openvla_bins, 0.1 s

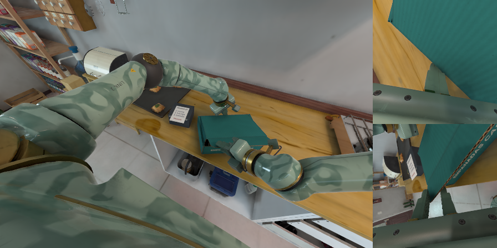R 130 83 454, -39 -13 91, 61 71 36, 22. L 211 -54 677, 39 43 81, -81 58 9, 0. Base. Head 28 50. Camera 551, 0 -64 -77

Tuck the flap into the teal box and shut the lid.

127 129 127 128 135 136 47 137 131 125 128 131 133 0 128 128 128 128 128
